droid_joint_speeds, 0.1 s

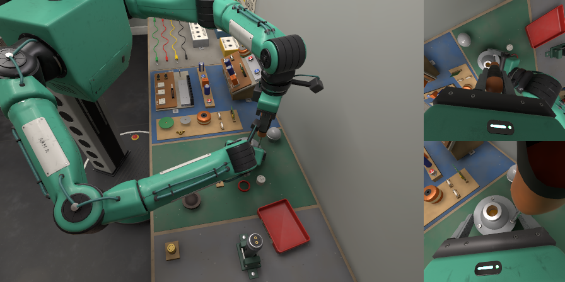R joints 68 36 -72 82 106 -63 -54, 673 -89 852, 1 70 -72, 100 -2 -1, 98. L joints 98 -9 -85 42 92 -98 48, 709 -106 1013, 0 1 -100, -5 -100 -1, 29. Torso joints 561. Base. Camera 709 -579 1497, -19 59 -78, 95 32 0

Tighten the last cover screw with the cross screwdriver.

[0.00, 0.00, 0.00, 0.00, 0.00, 0.00, 0.01, 0.20, 0.12, 0.03, -0.31, 0.00, 0.38, 0.14, 2.15, 1.00, -0.002, 0.000, 0.000, 0.00]
